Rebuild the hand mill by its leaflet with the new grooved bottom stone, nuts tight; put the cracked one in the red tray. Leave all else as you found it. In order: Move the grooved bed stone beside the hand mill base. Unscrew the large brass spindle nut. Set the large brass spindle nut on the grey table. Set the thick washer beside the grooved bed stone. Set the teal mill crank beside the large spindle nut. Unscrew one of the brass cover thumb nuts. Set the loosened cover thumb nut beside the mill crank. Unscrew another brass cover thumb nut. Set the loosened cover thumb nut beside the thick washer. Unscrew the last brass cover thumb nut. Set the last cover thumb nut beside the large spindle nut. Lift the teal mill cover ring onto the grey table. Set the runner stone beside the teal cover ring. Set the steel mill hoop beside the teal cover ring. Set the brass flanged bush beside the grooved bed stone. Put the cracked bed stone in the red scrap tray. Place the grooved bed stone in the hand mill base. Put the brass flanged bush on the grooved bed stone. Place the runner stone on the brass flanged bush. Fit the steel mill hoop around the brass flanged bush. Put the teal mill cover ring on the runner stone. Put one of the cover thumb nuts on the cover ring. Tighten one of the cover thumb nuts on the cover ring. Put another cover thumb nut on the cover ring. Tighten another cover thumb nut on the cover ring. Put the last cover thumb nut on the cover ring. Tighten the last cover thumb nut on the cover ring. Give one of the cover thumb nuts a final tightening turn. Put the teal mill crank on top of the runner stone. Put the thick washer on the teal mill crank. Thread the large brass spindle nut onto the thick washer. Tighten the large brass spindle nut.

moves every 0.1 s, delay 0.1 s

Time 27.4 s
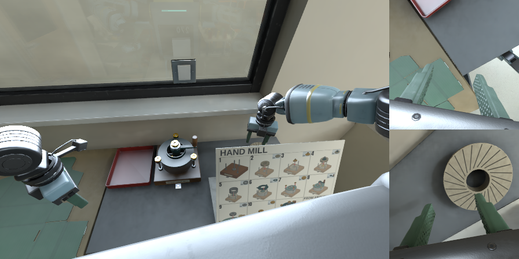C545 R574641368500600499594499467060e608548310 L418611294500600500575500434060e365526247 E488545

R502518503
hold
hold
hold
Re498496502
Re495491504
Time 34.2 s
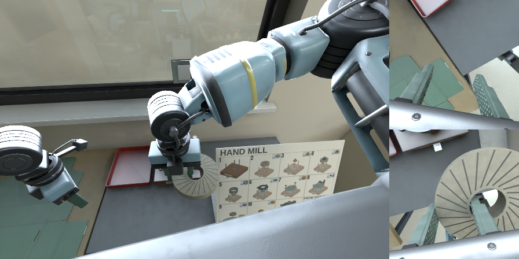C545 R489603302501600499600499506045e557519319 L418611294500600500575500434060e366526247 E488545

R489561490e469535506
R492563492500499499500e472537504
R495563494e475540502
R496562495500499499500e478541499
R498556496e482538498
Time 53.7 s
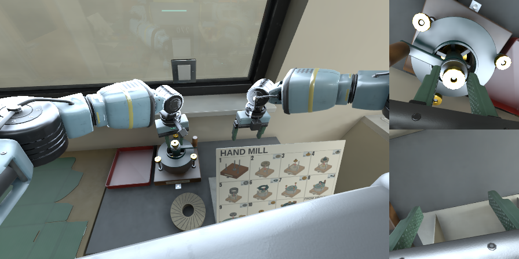C545 R556619359500600500600500508097e608537310 L481621350500600500400500491040e429547297 E488545

L500500500500548500500e500501500
L500500500501527500500
L500499500501508500500
hold
hold
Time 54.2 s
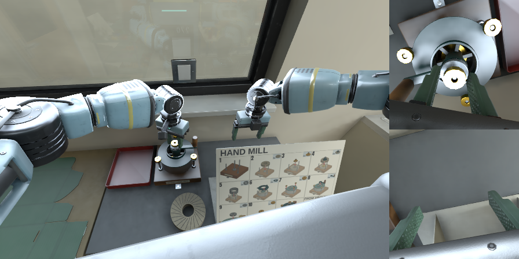C545 R556619360500600500600500508097e608537310 L481621350500600500410500544040e429547297 E488545

L500500500500499500480
hold
hold
hold
L500500500500491500500
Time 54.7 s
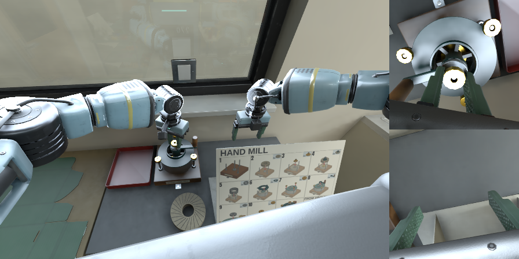C545 R556619359500600500600500508097e608537310 L481621350500600500410500544029e429547297 E488545

L501500500500470500500
L501500500500452500500e503498500
L501500500500444500500
L501500500500443500500e503496500
L501500500500443500500
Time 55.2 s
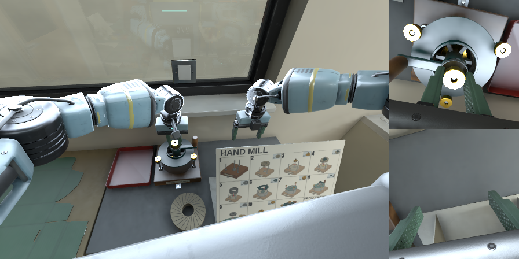C545 R556619360500600500600500508097e608537310 L481621351500600500403500474029e430546297 E488545

L501500501500443500500e502496501
L500500501500443500500
L500500501500443500500e502496500
L500500501500443500500
L500500501500443500500e502496500
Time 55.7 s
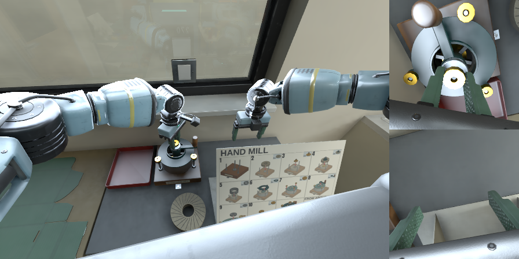C545 R556619359500600500600500508097e608536310 L481621350499600500475499403029e431544297 E488545

L500500501500443500500
L500500501500443500500e502495500
L500500501500442500500
L500500501500443500500
L500500501501443500500e502494499
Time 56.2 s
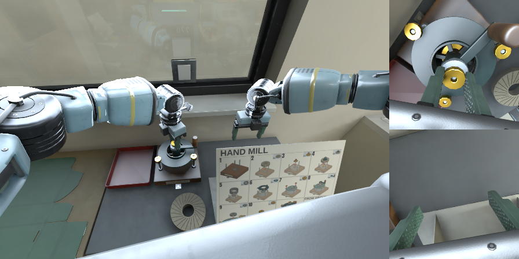C545 R556619359500600500600500508097e608537310 L481621350500600499572499431029e432542297 E488545

L500500501500443500500
L500500501500443500500e503493500
L500500501501443500500
L500500500500443500500
L500500500500443500500e504493499
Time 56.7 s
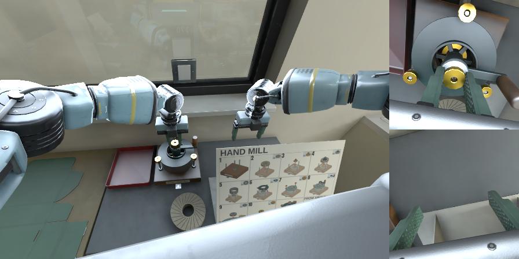C545 R556619359500600500600500508097e608537310 L481621350500600499596500529029e433539297 E488545

L500500500500444500500
L500500500500442500500
L500500500500443500500e505492500
L500500500500444500500
L500500500500444500500
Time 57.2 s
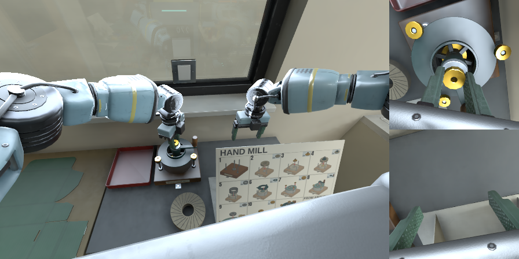C545 R556619360500600500600500508097e607537310 L481621351501600500522500598029e435535297 E488545

L500500500500451500500e506492500
L500500500500474500500
L500500501500492500500
L500500501500499500500
hold
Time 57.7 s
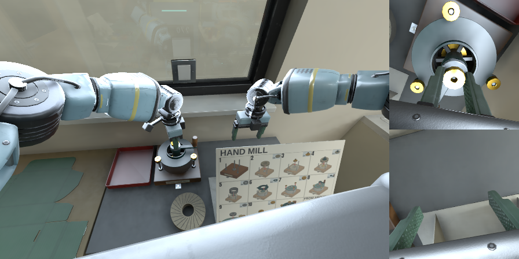C545 R556619360500600500600500508097e608537310 L481621351501600500467500595029e436533297 E488545

L500500500
hold
hold
hold
L500500500500500500511
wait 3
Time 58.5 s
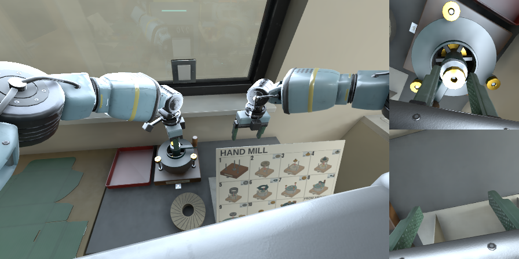C545 R556619360500600500600500508097e608537310 L481621351501600500467500594040e436533297 E488545

L500500500500506500500
L500500500500526500500
L500500500500546500500
L500500501500556500500e497507501
L500500501500558500500
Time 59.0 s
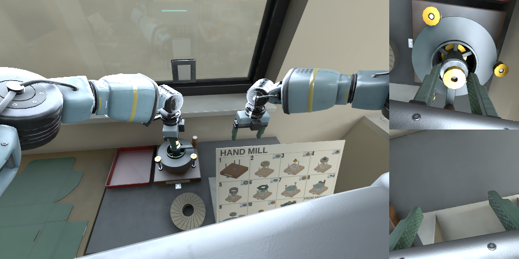C545 R556619360500600500600500508097e608537310 L481621351501600500524500597040e435536297 E488545

L501501500500558501500
L500501500500557500500e497506501
L500500500500557500500
L499499500500558500500
L500500500500558500500e497506500
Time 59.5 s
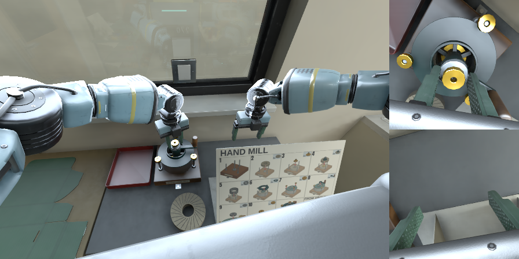C545 R556619359500600500600500508097e608537310 L481621350500600499597500525040e433539297 E488545

L500500500500558500500
L501500500500557500500e499505500
L500501500500558500500
L500500501500558500500e499504500
L500501500500557500500
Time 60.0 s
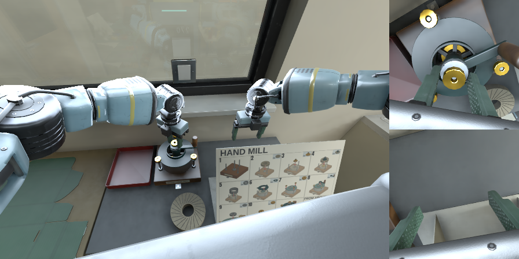C545 R556619360500600500600500508097e608537310 L481621351500600499569499427040e431542297 E488545

L500500500500558500500
L500500499500557500500e498503499
L500500500501558500500
L500500500500558500500e499502500
L500501499500558500500
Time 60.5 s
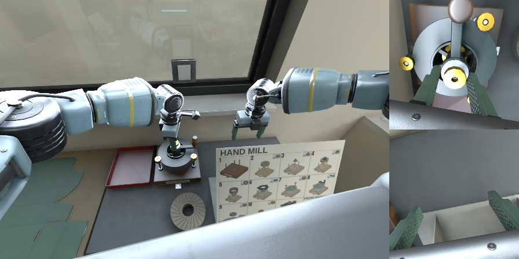C545 R556619360500600500600500508097e608537310 L481621351500600500469500405040e430545297 E488545

L500499500500557500500
L500499500500557500500e500502499
L500500500500553500500
L500500500500532500500
L500502500500511500500
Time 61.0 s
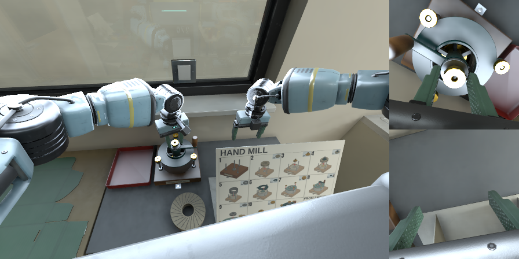C545 R556619360500600500600500508097e607537310 L481621351500600499406500466040e430546297 E488545

hold
hold
L500499500500500500480
hold
L500500500
hold
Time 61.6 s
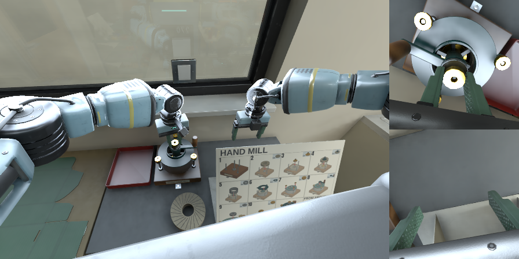C545 R556619360500600500600500508097e608537310 L481621351500600500405500467029e430546297 E488545

L500500500500495500500
L500500500500474500500e500497500
L500500500500453500500
L500500500500444500500e501495500
L500500500500443500500
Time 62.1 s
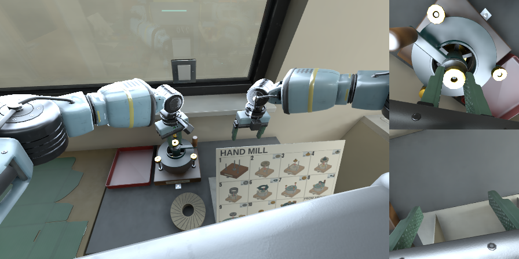C545 R556619360500600500600500508097e608537310 L481621351500600500431500428029e430545297 E488545

L500500500500443500500
L500500500500442500500e501495500
L500500500500442500500
L500500500500442500500e501494500
L500500500500442500500
